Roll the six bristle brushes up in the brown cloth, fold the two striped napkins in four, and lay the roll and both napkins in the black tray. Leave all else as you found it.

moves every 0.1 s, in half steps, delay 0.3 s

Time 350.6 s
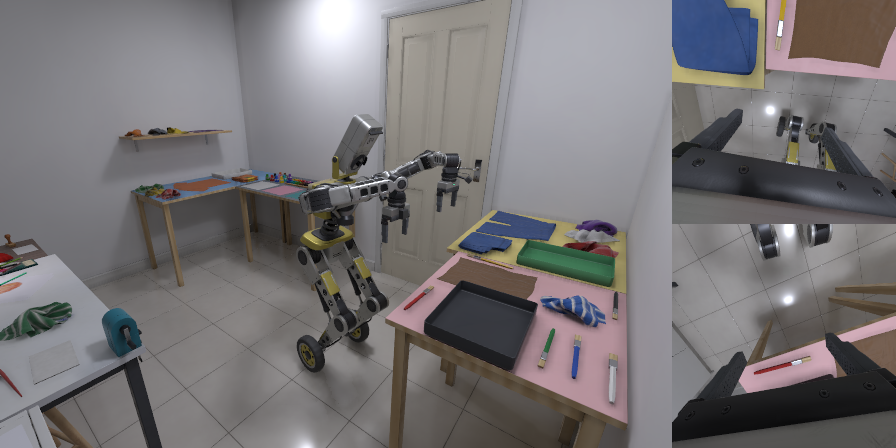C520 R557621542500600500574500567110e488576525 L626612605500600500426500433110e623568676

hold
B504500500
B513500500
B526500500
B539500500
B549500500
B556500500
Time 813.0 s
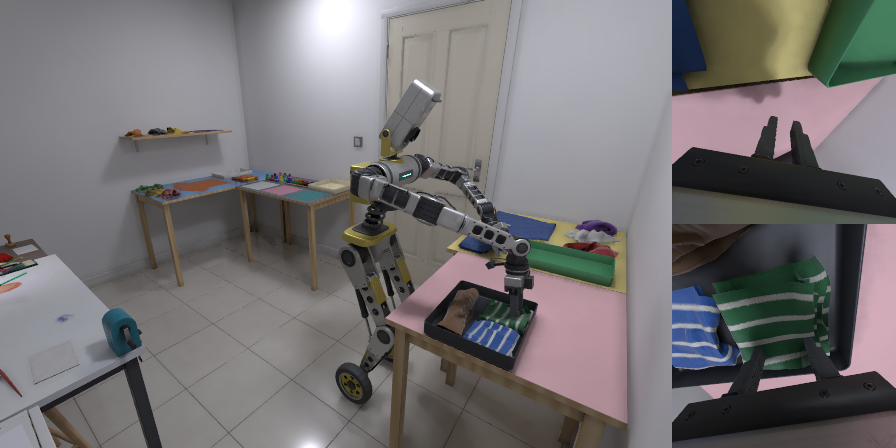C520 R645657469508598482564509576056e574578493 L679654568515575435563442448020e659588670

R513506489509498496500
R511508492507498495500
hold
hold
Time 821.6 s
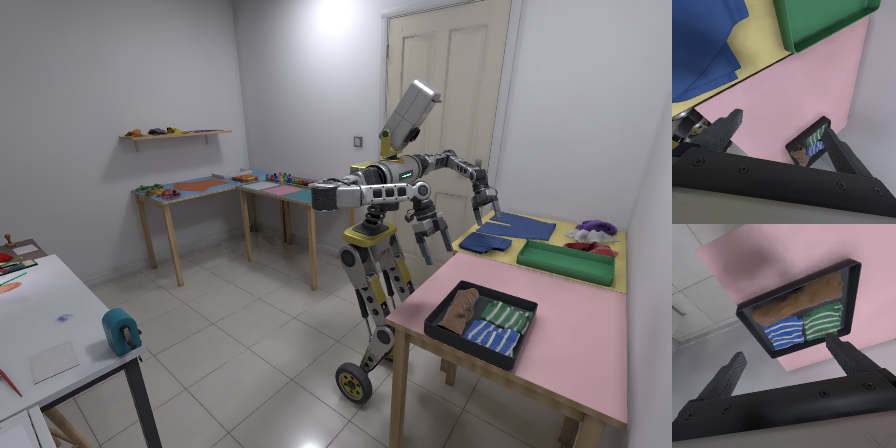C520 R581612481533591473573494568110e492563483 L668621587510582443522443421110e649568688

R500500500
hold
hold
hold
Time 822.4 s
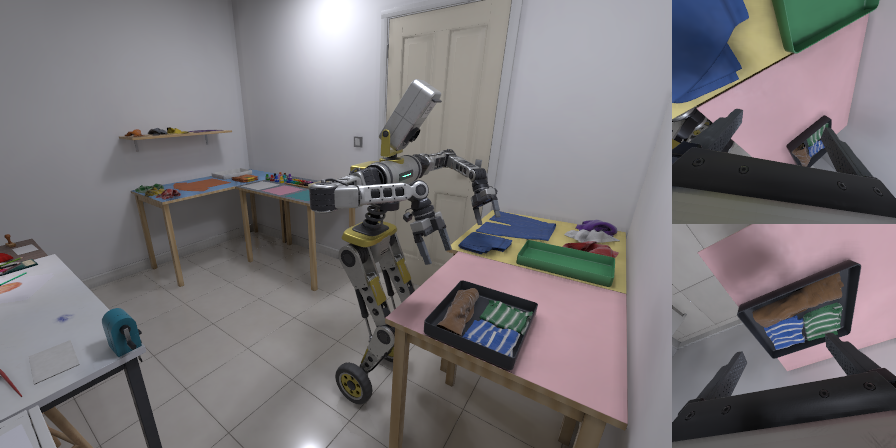C520 R581613481533591473573494568110e492563483 L668621587510582443523443421110e649568688

hold
hold
hold
hold
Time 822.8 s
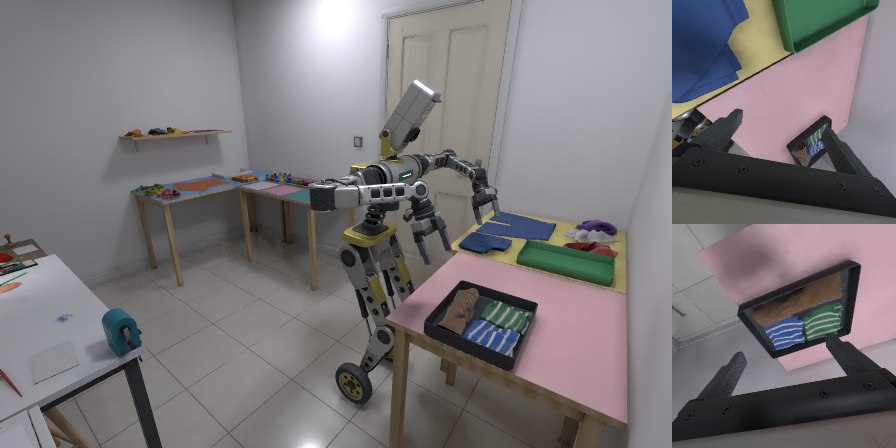C520 R581613481533591473573494568110e492563483 L668621587510582443523443421110e649568688

hold
hold
hold
hold
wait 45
done
